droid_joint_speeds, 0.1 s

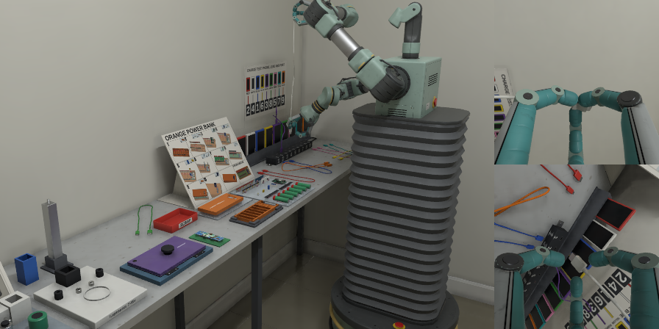R joints 74 18 -91 121 67 -118 133, 524 0 191, 71 10 -69, 69 5 72, 36, tips 0 -26 133, 23 13 133, -23 13 133. L joints 132 4 -90 101 88 -134 -7, 548 -27 705, 98 17 6, -14 48 87, 9, tips 0 11 133, 10 -1 132, -13 -9 133. Torso joints 387. Base. Camera -462 1926 679, 52 -81 -29, -84 -54 0

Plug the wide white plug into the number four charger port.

[0.00, 0.00, 0.00, 0.00, 0.00, 0.00, 0.00, 0.74, 0.000, 0.000, 0.000, 0.000, 0.000, 0.000, 0.000, 0.000, 0.000, 0.00, 0.00, 0.00, 0.00, 0.00, 0.00, 0.00, 1.00, 0.000, 0.000, 0.000, 0.000, 0.000, 0.000, 0.000, 0.000, 0.000, 0.000, 0.000, 0.000, 0.00]
